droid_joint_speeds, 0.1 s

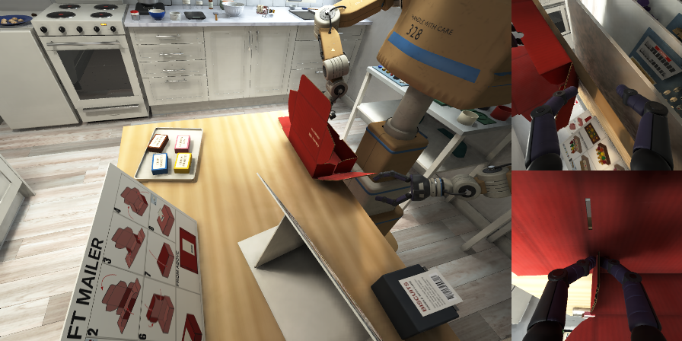R joints 69 7 -113 87 -59 -42 81, 388 -114 859, 38 -3 -92, 7 100 0, 0, tips 0 -7 145, 0 6 146. L joints -28 45 -43 98 14 12 0, 236 219 845, 70 -55 -45, -13 53 -84, 60, tips 0 38 146, 0 -38 147. Torso joints 640. Base. Camera 859 628 1465, -25 -67 -70, -96 28 6

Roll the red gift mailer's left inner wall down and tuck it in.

[0.00, 0.00, 0.00, 0.00, 0.00, 0.00, 0.00, 1.00, 0.000, 0.000, 0.000, 0.000, 0.000, 0.000, 0.00, 0.00, 0.00, 0.00, 0.00, 0.00, 0.00, 0.53, 0.000, 0.000, 0.000, 0.000, 0.000, 0.000, 0.000, 0.000, 0.000, 0.00]
